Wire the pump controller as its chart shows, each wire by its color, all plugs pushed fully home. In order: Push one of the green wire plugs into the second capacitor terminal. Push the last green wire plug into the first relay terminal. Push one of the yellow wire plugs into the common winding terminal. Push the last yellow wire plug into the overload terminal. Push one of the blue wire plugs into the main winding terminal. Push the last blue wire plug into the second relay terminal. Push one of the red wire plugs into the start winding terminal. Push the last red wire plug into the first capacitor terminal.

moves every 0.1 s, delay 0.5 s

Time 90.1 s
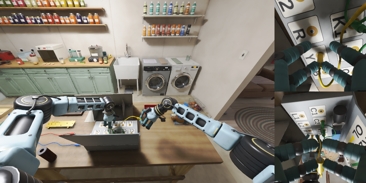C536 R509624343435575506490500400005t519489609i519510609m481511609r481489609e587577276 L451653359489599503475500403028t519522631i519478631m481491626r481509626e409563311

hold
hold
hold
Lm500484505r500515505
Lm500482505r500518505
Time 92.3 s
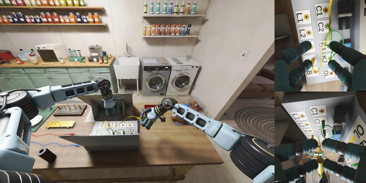C536 R509625342435575506490500400005t519489609i519510609m481511609r481489609e587576275 L469617353523597489491491401028t519522631i519478631m481478631r481522631e402554305

L528502493498494489500
L517504496
L508502497500499497500
L503501498
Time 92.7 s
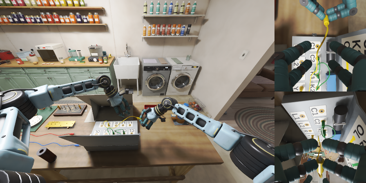C536 R509625342435575506490500400005t519489609i519510609m481511609r481489609e587576275 L488606347551585487501484401028t519522631i519478631m481478631r481522631e401554304

hold
hold
hold
L503503499500500497500
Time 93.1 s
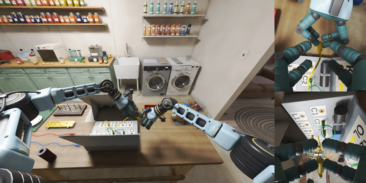C536 R509625342435575506490500400005t519489609i519510609m481511609r481489609e587576275 L499605345565575489507480402028t519522631i519478631m481478631r481522631e402556305

L504506499500499495500
L505509499500499493500
L506510498500499493500
L509510498
